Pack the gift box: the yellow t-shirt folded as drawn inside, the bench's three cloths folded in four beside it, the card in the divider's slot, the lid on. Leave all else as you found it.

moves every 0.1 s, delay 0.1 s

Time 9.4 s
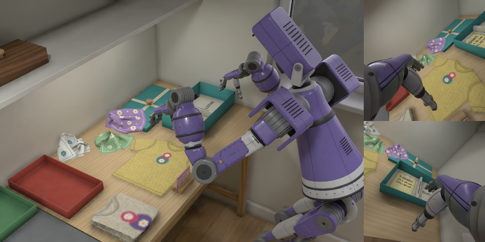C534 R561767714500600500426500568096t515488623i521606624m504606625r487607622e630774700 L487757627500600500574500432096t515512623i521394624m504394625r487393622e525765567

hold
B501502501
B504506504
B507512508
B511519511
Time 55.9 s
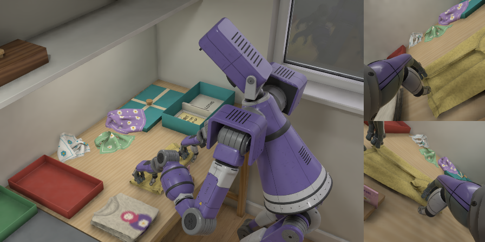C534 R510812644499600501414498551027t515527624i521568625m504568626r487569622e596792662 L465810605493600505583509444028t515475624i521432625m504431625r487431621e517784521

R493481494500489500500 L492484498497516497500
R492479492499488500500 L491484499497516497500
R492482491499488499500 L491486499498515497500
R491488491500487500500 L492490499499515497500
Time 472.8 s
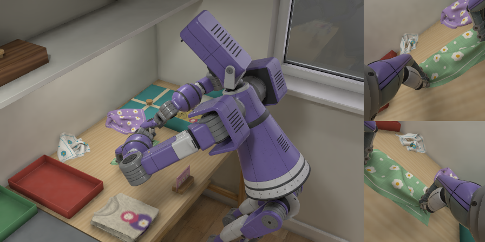C534 R462816682499600501409499541000t512539624i522547624m502549626r487547622e545748714 L441816638500600500586501450000t516461625i521448626m506452625r487453621e462750551

hold
hold
hold
hold
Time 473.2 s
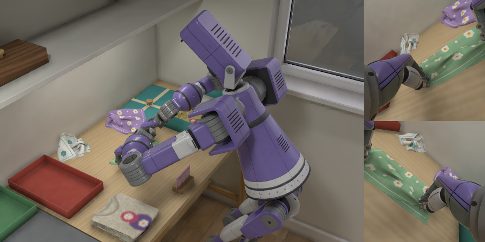C534 R463816683499600500409499541000t512539624i522547624m502549626r487547622e546748714 L440816637500600500586501450000t516461625i521448626m506452625r487453621e462750550

hold
R501501500 L500501498
R503501500t506523490i498491495m503495496r500506501 Lt502473487i498515493m499505496r500496501
R504501499t504501498i499509501m501510500r499513501 L501502498t500494496i499498500m498492500r500489501
R503501499t503485500i500521501m502519499r499520500 L501502498t499511499i500488499m499484500r500486500
R503501499t504480501i500520501m501522500r500519499 L501501498t499515500i501485500m499486500r500484500
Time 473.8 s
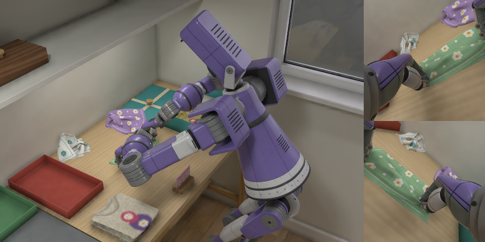C534 R464816683499600500409499541000t512540623i521552625m503555626r487556623e547748715 L441816637500600500586500450000t516459624i520445627m505448625r487446622e462750550

R503500499t502481502i500517500m501515500r501512499 Lt499517501i501483499m499486500
R503500498t500492501m500506500r501507500 L501500499t499507500i500489498m499493500r500494500
R502500498 L501500499i500494498m500497500
R502500498t500501500 L501500499t500499500i500501500
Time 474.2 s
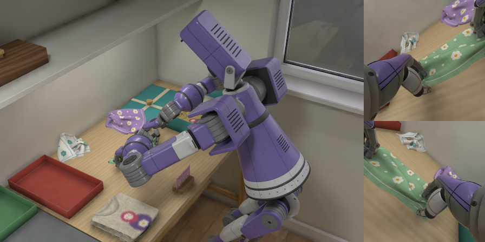C534 R465816682499600500409499541037t515520625i521572625m504573626r487572622e548748715 L441816636500600500586500450029t515475624i521429624m504432625r487433622e463750549

R503500499e500497501 Li500504501
R503500499 L501500499
R503500499 L502500499
Li500501500
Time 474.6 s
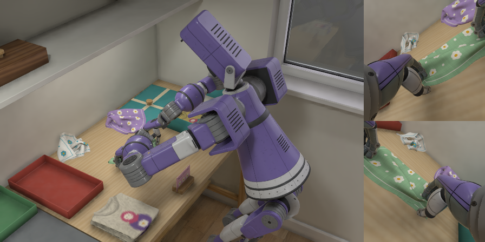C534 R466816682499600501409499541036t515521625i521573625m504573626r487573622e548747715 L441816636500600500586500450027t515474624i521432625m504433625r487432622e463750549

hold
hold
R500497500 L500497500
R501493500 L500494500
R501488500 L500489500
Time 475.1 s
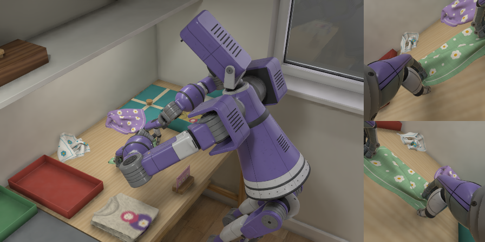C534 R467816682499600500409499541036t515521625i521573625m504573626r487573622e548747716 L442816636500600500586500450027t515474624i521432625m504433625r487432622e463750549

R501485500 L500486499
R501484500 L500483498
R501484500500499500500 L500483498500501500500
R500484500500493500500 L500482497500504500500
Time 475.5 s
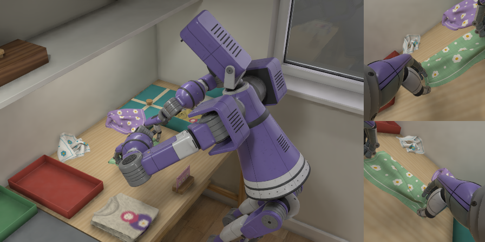C534 R467810682499600500409499541036t515521625i521573625m504573626r487573622e549745717 L442810635500600500586501450027t515474624i521432625m504433625r487432622e462748548

R499484499500488500500 L499481495500507500500
R498484499500485500500e504483508 L498480491500508500500
R497484499500484500500 L498480488500508500500e500482484
R497484499500484500500 L496479486499508500500
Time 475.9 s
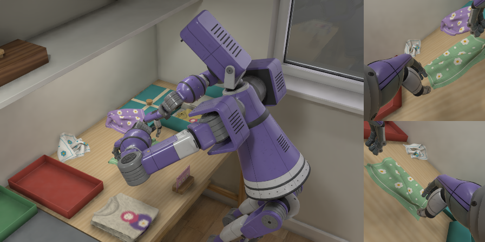C534 R467804681499600501405499530036t515521625i521573625m504573626r487573622e550740719 L442803634499600500583501444027t515474624i521432625m504433625r487432622e462744543

R497485499500486500500 L496479485500508499500
R497489499500489500500 L497483487500506499500
R497493499500492500500 L498489491500504500500
R499497500 L499495496
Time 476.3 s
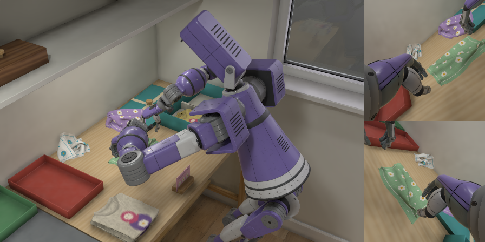C534 R465797681499600501400499507036t515521625i521573625m504573626r487573622e551734721 L440794627500600500576500434027t515474624i521432625m504433625r487432622e463736535

L499498498
hold
hold
R498500498500497500500t500498500i500502500m500502500r500503500
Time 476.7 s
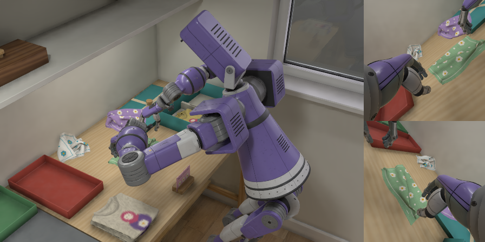C534 R465797681499600501400499503036t515521625i521573625m504573626r487573622e552734722 L440793626499600500574500433027t515474624i521432625m504433625r487432622e464735534

R495500496500493500500t500492500i500508500m500508500r500508500
R493500493499489500500t500491500i500509500m500509500r500509500
R492500492499487500500
R491501492500485500500
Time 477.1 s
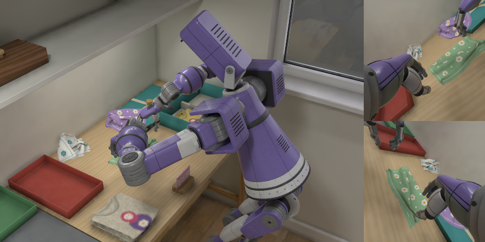C534 R463797679499600500400499494049t515515625i521579625m504579626r487579622e550733721 L440793626499600500574500433027t515474624i521432625m504433625r487432622e464735534

R490502491500484500500
R491502491500484500500
R491501491500484500500e488494495
R491501491500484500500e487494494
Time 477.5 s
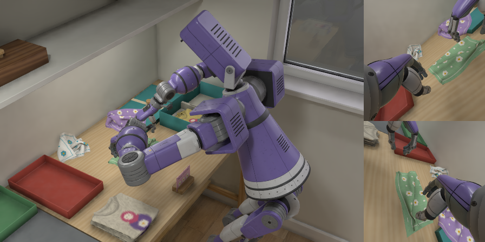C534 R460797675499600500404499473055t515512625i521582625m504582626r487582622e546732720 L440793626499600500574500433027t515474624i521432625m504433625r487432622e464735534

R491502491499484500500
R491503492499484501500
R491504492500484501500
R490505492500485500500
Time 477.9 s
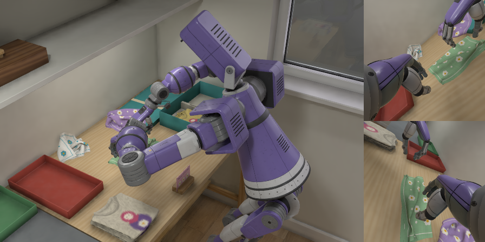C534 R455798671499600499414498449055t515512625i521582625m504582626r487582622e541731717 L440793626499600500574500433027t515474624i521432625m504433625r487432622e464735534

R490509491500484500500
R490513490500484500500
R490515491500484500500
R490516492500484501500
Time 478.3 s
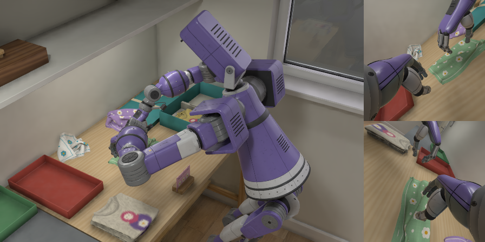C534 R452801668499600499426499433055t515512625i521582625m504582626r487582622e536736712 L440793626499600500574500433027t515474624i521432625m504433625r487432622e464735534

R492517493500484501500
R495517495500486501500
R498515498500490500500
R499514500500495500500
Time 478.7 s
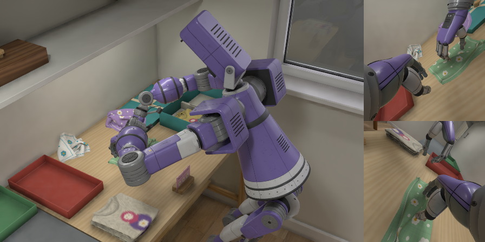C534 R448809665499600498444498417055t515512625i521582625m504582626r487582622e530743704 L440793626499600500574500433027t515474624i521432625m504433625r487432622e464735534

R500513500
R500512500e498503496
R500512500
R500509500
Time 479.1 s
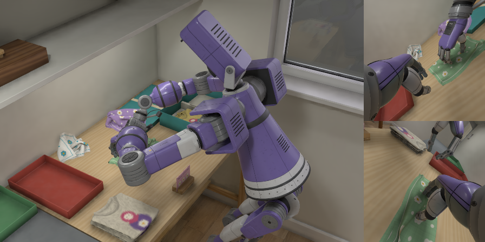C534 R448814665499600498447498415055t515512625i521582625m504582626r487582622e528746701 L440793626499600500574500433027t515474624i521432625m504433625r487432622e464735534

R501507500
hold
R500502500
hold
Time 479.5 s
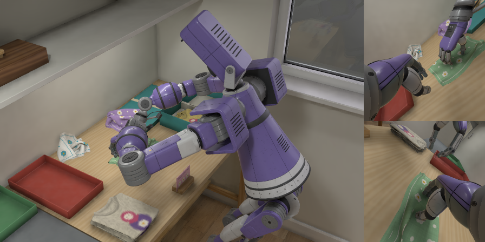C534 R448816665499600498446498416054t515512625i521582625m504582626r487582622e528747700 L440793626499600500574500433027t515474624i521432625m504433625r487432622e464735534

Rt499499500
hold
Rt499504500i500497500m500497500r500497500
Rt500505500i500495500m500495500r500495500
Ri500495500m500495500r500495500
Rt500505500i500495500m500494500r500495500
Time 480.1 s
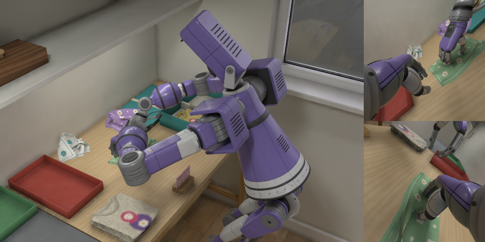C534 R448816665499600498446498416051t515513625i521579625m504579626r487580622e528747700 L440793626499600500574500433027t515474624i521432625m504433625r487432622e464735534

Ri500495500m500494500r500494500
Rt500505500i500495500m500494500r500494500
R500502500i500495500m500494500r500494500
Rt500505500i500495500m500494500r500494500
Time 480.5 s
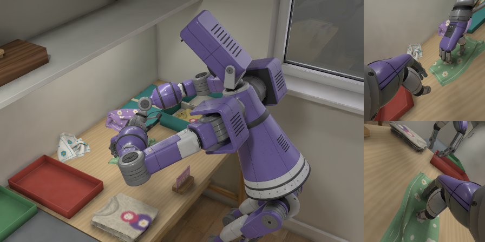C534 R448816665499600498446498416042t515516625i521573625m504572626r487572622e528747700 L440793626499600500574500433027t515474624i521432625m504433625r487432622e464735534

Rt500505500i500495500m500494500r500494500
Rt500506500i500495500m500494500r500494500
Rt500506500i500495500m500494500r500494500
Rt500507500i500495500m500494500r500494500
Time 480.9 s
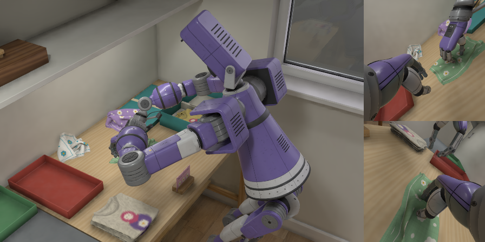C534 R448816665499600498446498416032t515519625i521567625m504565626r487565622e528747700 L440793626499600500574500433027t515474624i521432625m504433625r487432622e464735534

Rt500507499i500495500m500494499r500494500
Rt500508499i500495500m500494499r500494500
Rt500507500i500495500m500494500r500494499
Ri500495500m500495500r500494499
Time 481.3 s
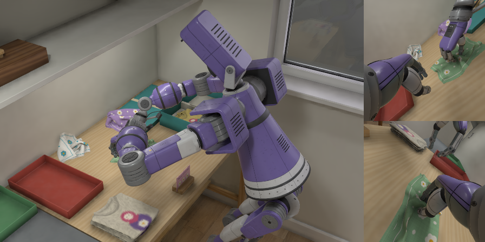C534 R448816665499600498446498416019t515525624i521561626m504557625r487557622e528747700 L440793626499600500574500433027t515474624i521432625m504433625r487432622e464735534

Rt500506500i500494500m500495500r500494500
Rt500508500i500494500m500494500r500495500
Rt500508500i500494500m500494500r500495500
Rt500509499i500493499
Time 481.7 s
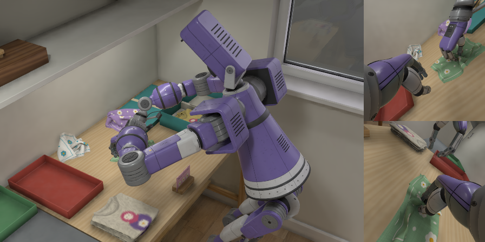C534 R448816665499600498446498416008t515530625i521554626m504552626r487550622e528747700 L440793626499600500574500433027t515474624i521432625m504433625r487432622e464735534

Rt500509499i500493498
Rt500509499
Rt501510497i499495498m501496498
Rt502522492i498487495m501493497
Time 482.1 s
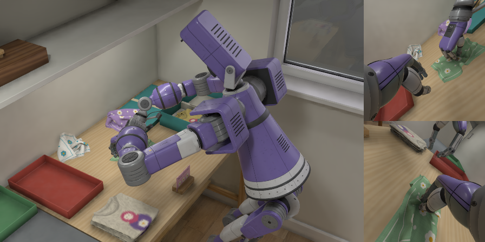C534 R448816665499600498447497416000t515535626i522551626m503549626r487547622e528747700 L440793626499600500574500433027t515474624i521432625m504433625r487432622e464735534

Rt504533485i497480491m501489494
Rt504536483i498478490m501488494
hold
Rm500488493
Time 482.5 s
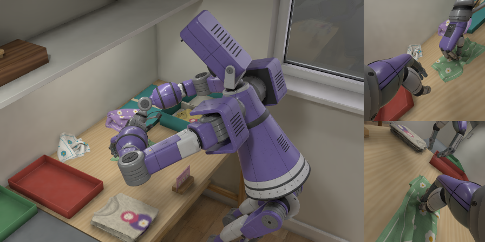C534 R448816665499600498446497416000t516535625i521549625m505549626r487547622e528747700 L440793626499600500574500433027t515474624i521432625m504433625r487432622e464735534

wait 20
R501501500
R501499500
R501495501
R500491501
R500488500
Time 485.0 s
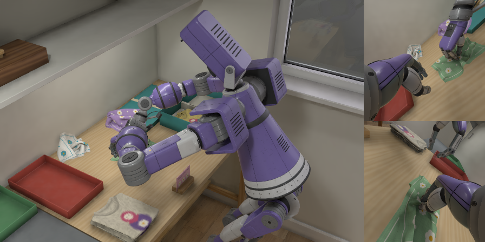C534 R448816665499600498447498416000t516535625i521549625m506549626r487547622e528747700 L440793626500600500574500433027t515474624i521432625m504433625r487432622e464735534

R500488499
R500487500
R500485500
R500484500
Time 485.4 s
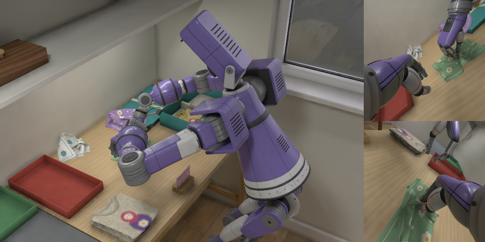C534 R448810665499600498446498416000t516535625i521549625m506549626r487547622e529744702 L440793626500600500574500433027t515474624i521432625m504433625r487432622e464735534

R500485500501499499500
R500484500
R500483500e500487505
R500482500500501500500
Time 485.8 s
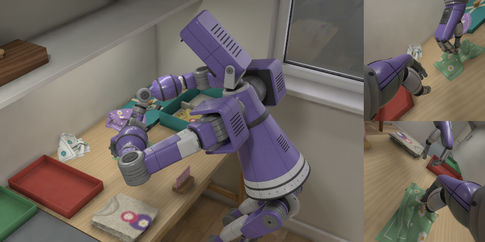C534 R448805665500600499447499415000t516535625i521549625m506549626r487547622e529741704 L440793626499600500574500433027t515474624i521432625m504433625r487432622e464735534

R500481500
R501480500500501500500
R502478501500501499500
R502477501501501499500
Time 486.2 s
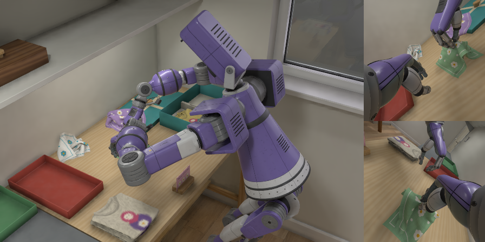C534 R449796665499600499446499416000t516535625i521549625m506549626r487547622e529736706 L440793626500600500574500433027t515474624i521432625m504433625r487432622e464735534

R501477500
R501478500500501500500
R502479500e503486505
R502483500500501500500
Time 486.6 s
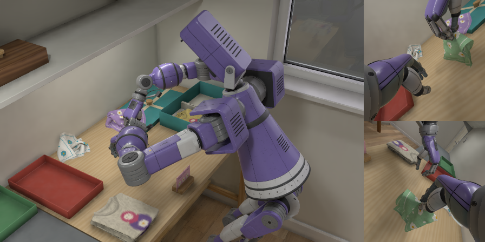C534 R449786665500600500445500417000t516535625i521549625m506549627r487547622e530731708 L440793626500600500574500433027t515474624i521432625m504433625r487432622e464735534

R501488500
R500494500
hold
hold
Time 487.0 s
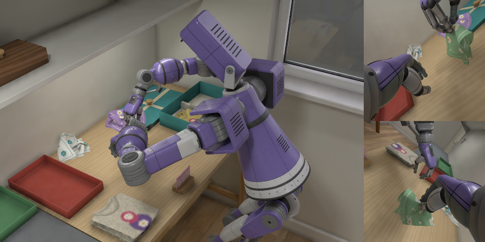C534 R450781665500600500444500417000t516535625i521549625m506549627r487547622e530727709 L440793626500600500574500433027t515474624i521432625m504433625r487432622e464735534

hold
hold
hold
hold
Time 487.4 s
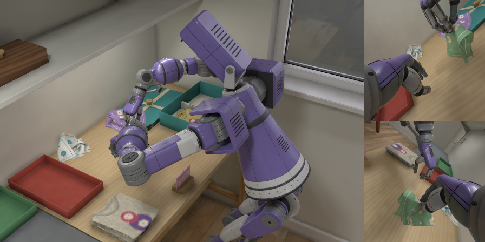C534 R450781665500600500444500417000t516535625i521549625m506549627r487547622e530727709 L440793626500600500574500433027t515474624i521432625m504433625r487432622e464735534

hold
hold
hold
hold
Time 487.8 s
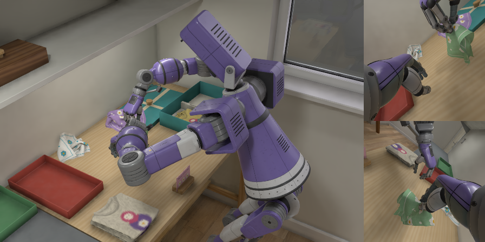C534 R450781665500600500444500417000t516535625i521549625m506549627r487547622e530727709 L440793626500600500574500433027t515474624i521432625m504433625r487432622e464735534

hold
hold
hold
hold
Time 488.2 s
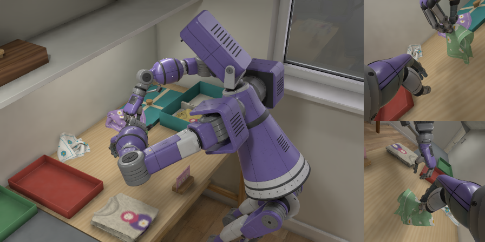C534 R450781665500600500444500417000t516535625i521549625m506549627r487547622e530727709 L440793626500600500574500433027t515474624i521432625m504433625r487432622e464735534

R505492505500504500500
R510483510499508500500
R516475516499511501500
R520471520498513502500
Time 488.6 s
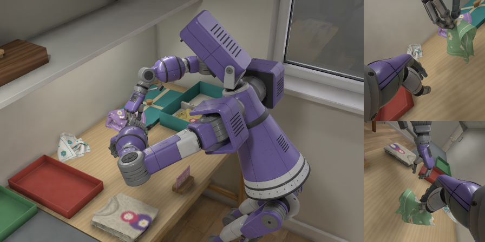C534 R452778667500600499440500420000t515535625i521549625m506549627r487547622e533725712 L440793626500600500574500433027t515474624i521432625m504433625r487432622e464735534

R524473524498515502500
R526477525498516502500e540483522
R528482527498517502500e542485520
R529487528498517501500e544488517
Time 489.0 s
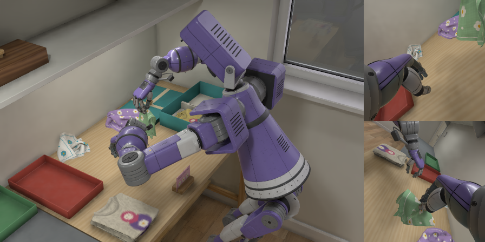C534 R460768675497600498426496432000t515535625i521549625m506549627r487547622e548718722 L440793626500600500574500433027t515474624i521432625m504433625r487432622e464735534

R529491529499517501500
R530490529499517501500
R531493530499516501500
R532493531499516501500
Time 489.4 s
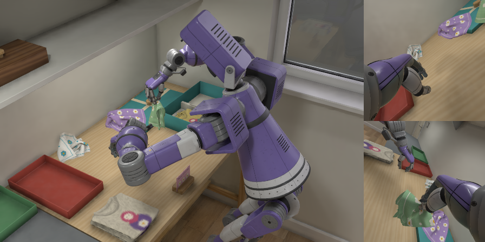C534 R473762688493600497411492455000t515535625i521549625m506549627r487547622e566715728 L440793626500600500574500433027t515474624i521432625m504433625r487432622e464735534

R532496531500516501500
R533497532500517501500
R533498532500517501500
R532499531499515500500
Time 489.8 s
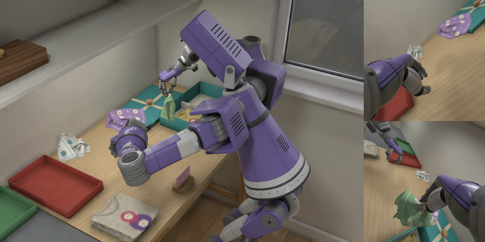C534 R485760700491600498404490475000t515535625i521549625m506549627r487547622e586715729 L440793626500600500574500433027t515474624i521432625m504433625r487432622e464735534

R533501533500515499500
R534501533500515499500
R535500534500515500500
R535500534500515500500
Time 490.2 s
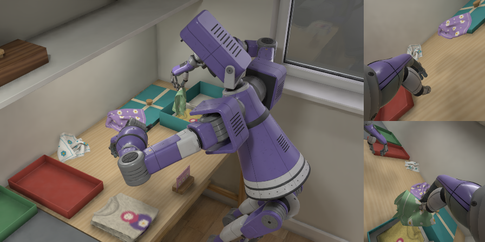C534 R500760715490599500401490500000t514535625i521549625m506550627r487547622e603717727 L440793626500600500574500433027t515474624i521432625m504433625r487432622e464735534

R534500533500515499500
R535500534500515499500
R535500535500514499500
R534501534500513499500e526504485
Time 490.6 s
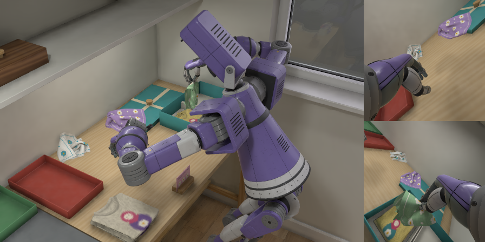C534 R515760730490599502403490522000t514535625i521549625m506550627r487547622e618718721 L440793626500600500574500433027t515474624i521432625m504433625r487432622e464735534

R534502533500512499500e523506486 Le500502500
R535503534500512499500e521506486
R534503534500511499500
R534506533499511498500
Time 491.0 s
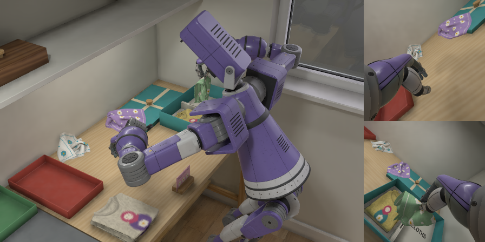C534 R527760742491600503408491537000t514535625i521549625m506550627r487547622e628720715 L440793626500600500574500433027t515474624i521432625m504433625r487432622e464736534

R531505530500510499500
R529506527500509499500
R522505521500507499500
R515503515500505499500
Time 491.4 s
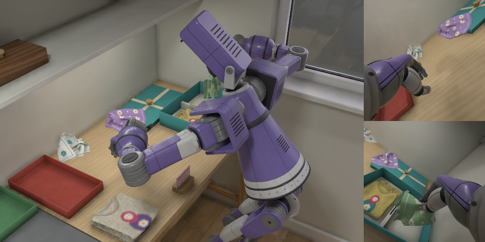C534 R543763757493600503415493552000t514535625i521549625m506550627r487547622e634720710 L440793626500600500574500433027t515474624i521432625m504433625r487432622e464736534

R508501508500503499500
hold
hold
hold
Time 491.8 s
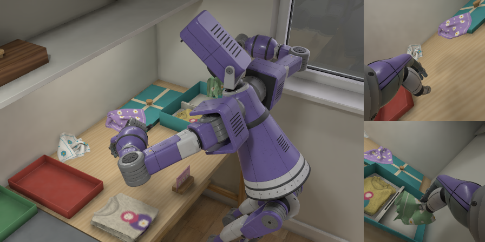C534 R547763761494600503417494556000t514535625i521549625m506550627r487547622e635720709 L440793626500600500574500433027t515474624i521432625m504433625r487432622e464736534

hold
hold
hold
hold
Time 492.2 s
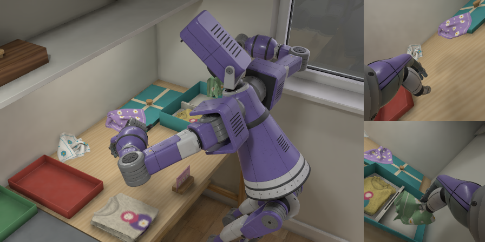C534 R547763761494600503417494556000t514535625i521549625m506550627r487547622e635720709 L440793626500600500574500433027t515474624i521432625m504433625r487432622e464736534

hold
hold
R502509500e502504499
R504519499e503505498
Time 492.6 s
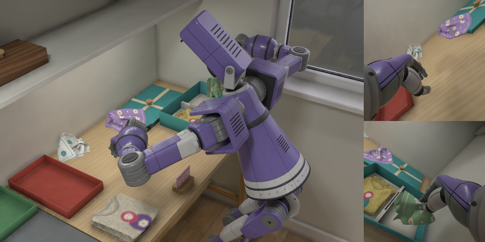C534 R547764761494600503417493556000t514535625i521549625m506550627r487547622e635720709 L440793626500600500574500433027t515474624i521432625m504433625r487432622e464736534

R506527498499500499500
R506531497499500498500
R505533498499500498500
R503528499499500499500
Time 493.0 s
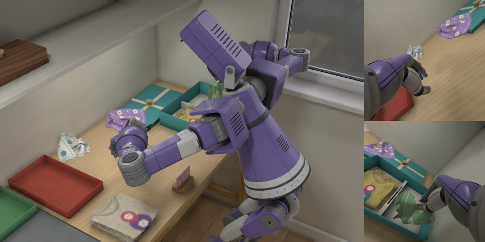C534 R549775760496600502417496556000t514535625i521548625m506550627r487547622e636721709 L440793626499600500574500433027t515474624i521432625m504433625r487432622e464736534

R500524501499500499500
R497520502499500498500
R494517504499500498500
R492515505499500498500
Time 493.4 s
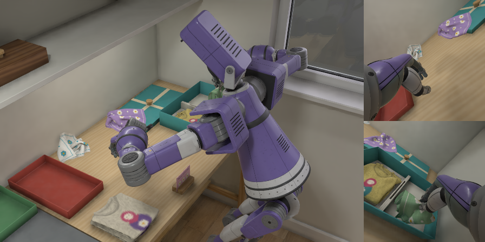C534 R549784760498600501417498556000t514535625i521548625m506550627r487547622e634720710 L440793626499600500574500433027t515474624i521432625m504433625r487432622e464736534

R492516506
R491516506499500499500
R489517507499500499500
R487518508
